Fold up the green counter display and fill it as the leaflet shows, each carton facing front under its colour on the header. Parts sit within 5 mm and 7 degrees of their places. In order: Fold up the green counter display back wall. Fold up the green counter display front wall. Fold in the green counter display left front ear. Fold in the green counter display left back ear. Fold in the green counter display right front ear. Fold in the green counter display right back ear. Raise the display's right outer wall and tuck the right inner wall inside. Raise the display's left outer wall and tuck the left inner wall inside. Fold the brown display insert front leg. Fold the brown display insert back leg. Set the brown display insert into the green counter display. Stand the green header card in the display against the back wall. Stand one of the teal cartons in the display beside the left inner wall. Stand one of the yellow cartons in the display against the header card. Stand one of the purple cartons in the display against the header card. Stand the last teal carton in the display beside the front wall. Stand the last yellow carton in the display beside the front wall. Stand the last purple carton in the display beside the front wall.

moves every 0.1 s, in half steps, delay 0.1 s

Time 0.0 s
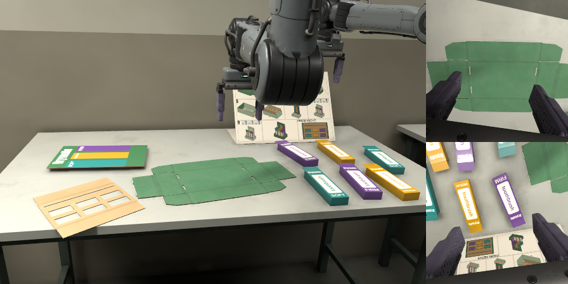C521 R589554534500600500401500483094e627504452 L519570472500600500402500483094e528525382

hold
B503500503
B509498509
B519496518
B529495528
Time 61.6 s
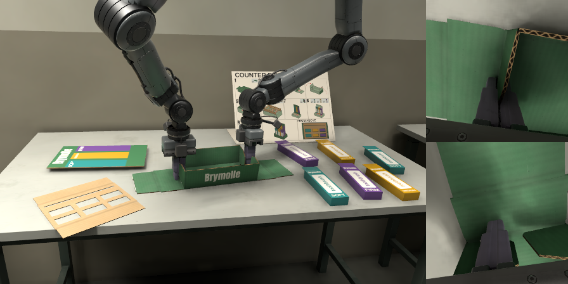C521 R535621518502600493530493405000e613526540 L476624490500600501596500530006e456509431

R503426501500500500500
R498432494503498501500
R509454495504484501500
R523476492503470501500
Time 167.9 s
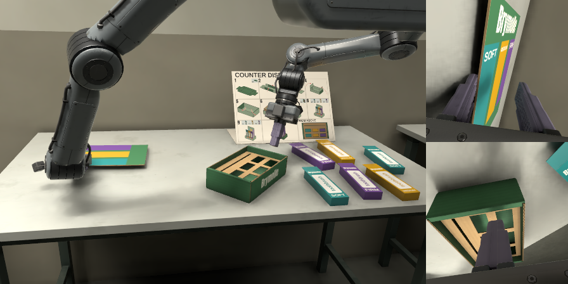C521 R550602509476591465582500443000e634518514 L399615504488534593496406534048e442527420

L500500500500500500494
hold
L500500500500500500494
L500500500
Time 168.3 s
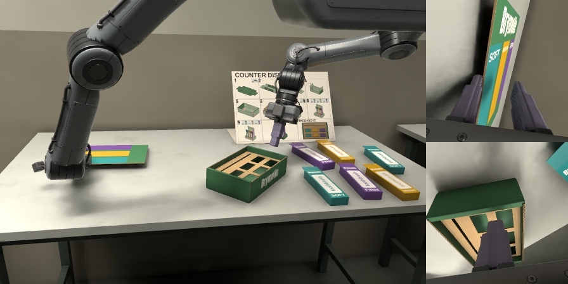C521 R550602509476591465582500443000e634518514 L399615504488534593496406534036e442527420

L500500500500500500494
hold
L500500500500500500494
hold
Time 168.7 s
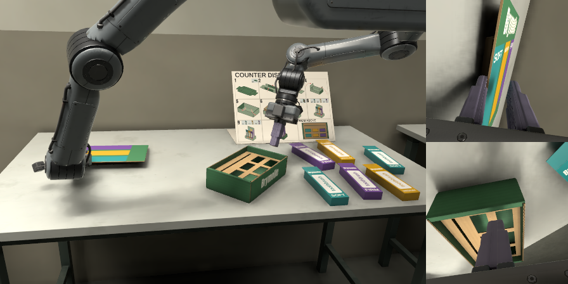C521 R550602509476591465582500443000e634518514 L399615504488534593496406534024e442527420

L500500500500500500494
hold
L500500500500500500494
hold
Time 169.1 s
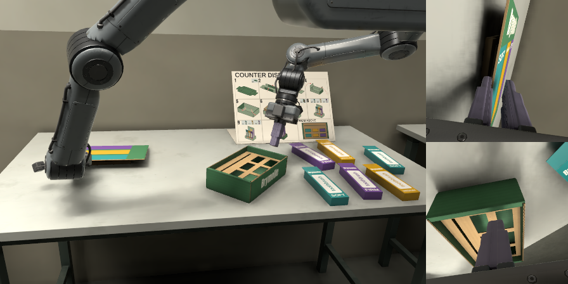C521 R550602509476591465582500443000e634518514 L399615504488535593496406534012e442527420

L500500500500500500497
hold
L500500500500500500497
hold
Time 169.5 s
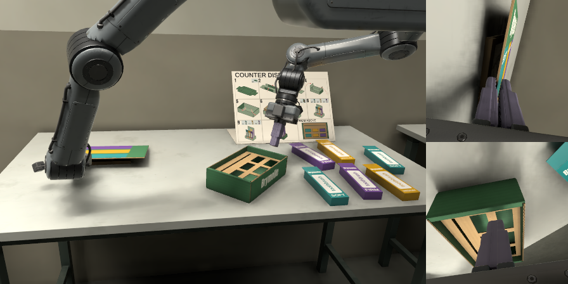C521 R550602509476591465582500443000e634518514 L399615504488535593496406534003e443527420

hold
L500496500
L500490500500500500497
L498476499
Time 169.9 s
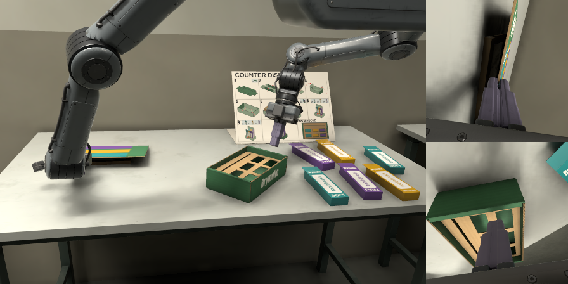C521 R550602509476591465582500443000e634518514 L399614504488534593495406534002e442526420

L498460499
L498444499499500502504
L500432500
L501444498e466438490
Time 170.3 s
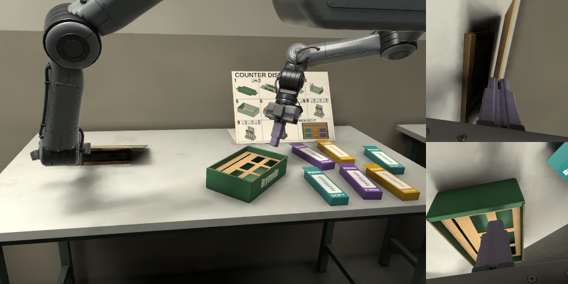C521 R550602509476591465582500443000e634518514 L399603504487534593496406534002e432512415

R500500500 L501472498
hold
hold
hold
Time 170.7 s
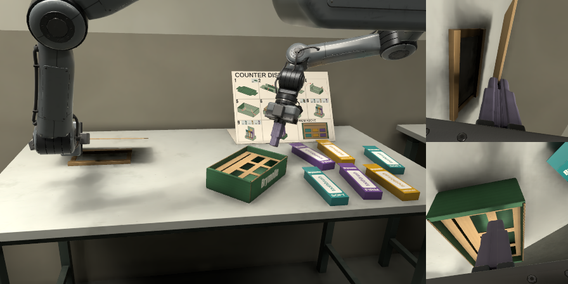C521 R550602509476591465582500443000e634518514 L399599504488534593496406534002e430508415

L499500502
hold
hold
hold
hold
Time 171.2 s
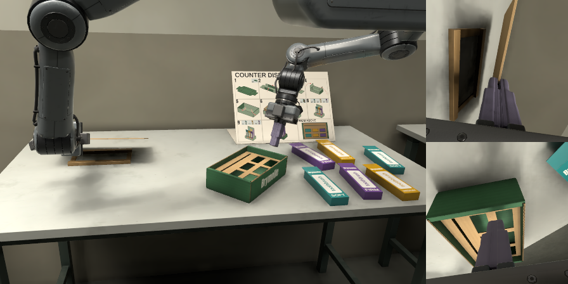C521 R550602509476591465582500443000e634518514 L399599504488534593496406534002e430508415

hold
L525484502505508510500
L550468503509516520500
L569458499513520525500
L579452495515520528500
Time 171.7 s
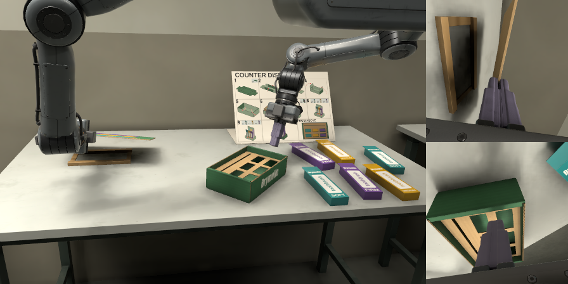C521 R550602509476591465582500443000e634518514 L408593504493528596511405528002e429505414

L586448490514520530500
L590446488511520531500
L591444486511520531500
L595444484513520532500
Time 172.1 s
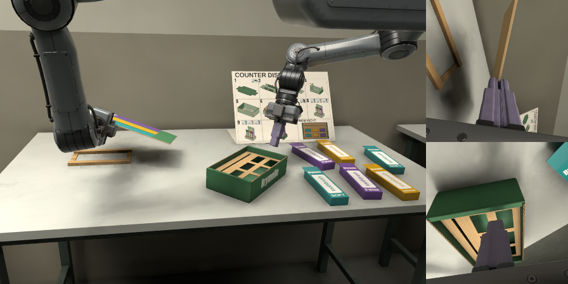C521 R550602509476591465582500443000e634518514 L428582501502519598537408517002e426498411

L596446482513520532500
L595446480513520532500
L593448480513518532500
L593450480511518531500
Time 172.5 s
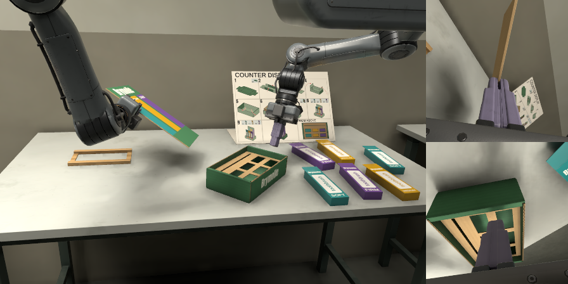C521 R550602509476591465582500443000e634518514 L449570497512511599560420502002e425493409

L594454479510520532500
L589456478510520532500
L588460480511518531500
L585464481513518532500
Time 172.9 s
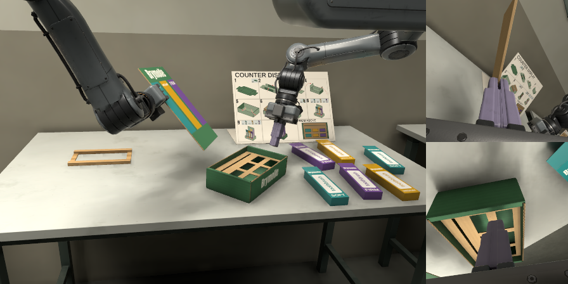C521 R550602509476591465582500443000e634518514 L469560492523508597576437487002e424488408

L583468481513520532500
L578472481510520532500
L576476481509520531500
L573480482510522530500
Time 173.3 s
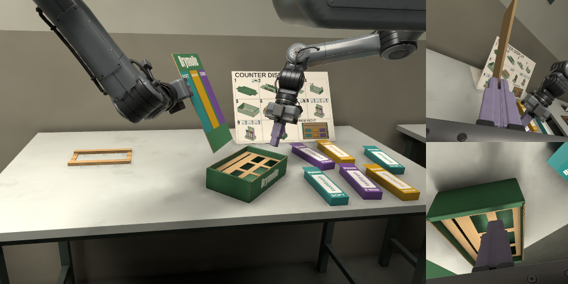C521 R550602509476591465582500443000e634518514 L487553488535508593586459471002e423486407

L569484484511522531500
L563488486511522531500
L560494488510522530500
L554500489511522528500
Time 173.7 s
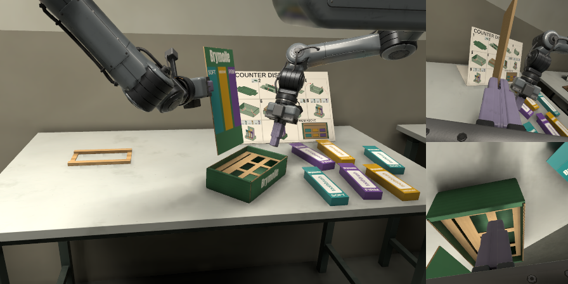C521 R550602509476591465582500443000e634518514 L501551485548511587587482454002e423485407

L546504491510522525500
L535504494508518521500
L518504497504510512500
L506502499
